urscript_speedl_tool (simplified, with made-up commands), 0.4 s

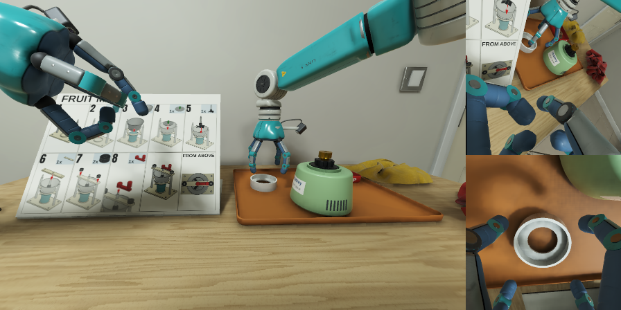R 98 136 431, -1 100 -1, -76 -1 -65, 95, tips 0 -54 123, 54 0 123, 0 54 123, -54 0 123. L -126 -10 215, 73 47 50, 40 -88 26, 6, tips 0 0 123, 19 0 91, 0 -19 91, -19 0 91. Base. Camera 206, 0 24 97, 100 0 0

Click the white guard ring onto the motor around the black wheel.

right: speedl(in_tool([-0.015, 0.003, 0.050, -0.01, 0.01, 0.02]), a=5)
right: rq_move(61)
right: set_thumb([0.000, 0.000, 0.000])
right: set_index([0.000, 0.000, 0.000])
right: set_middle([0.000, 0.000, 0.000])
right: set_ring([0.000, 0.000, 0.000])
left: speedl(in_tool([0.000, 0.000, 0.000, 0.00, 0.00, 0.00]), a=5)
left: rq_move(244)
left: set_thumb([0.000, 0.000, 0.000])
left: set_index([0.000, 0.000, 0.000])
left: set_middle([0.000, 0.000, 0.000])
left: set_ring([0.000, 0.000, 0.000])
set_base([0.000, 0.000, 0.000])
